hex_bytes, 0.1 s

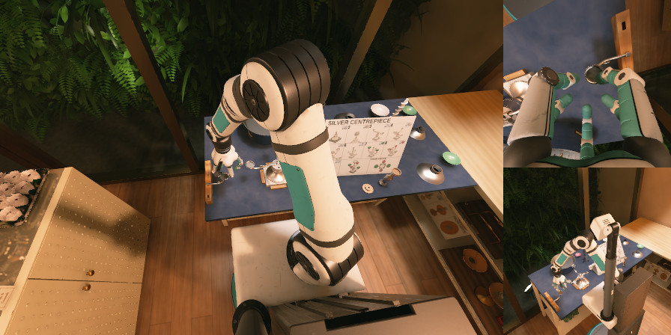R -106 740 450, 1 100 0, -41 1 91, 52, tips 0 -34 147, 33 -10 147, 20 27 146, -20 28 147, -32 -10 147. Base. Camera 896, 0 85 53, 100 0 0

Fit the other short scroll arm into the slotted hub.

83F7EE8417FF80085CAC2800800800800800800800800800800800800800800800800800800
